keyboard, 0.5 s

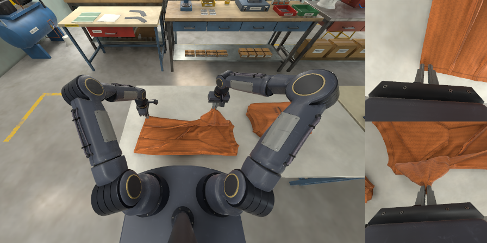R 201 616 493, -1 100 7, -100 -1 0, 5. L -254 741 509, -1 100 0, 0 0 -100, 9. Base. Head 0 58. Camera 1578, 0 85 53, 100 0 0

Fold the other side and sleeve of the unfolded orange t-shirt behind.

R> a1 r6 w39 k4 x5 L> d1 f12 x9
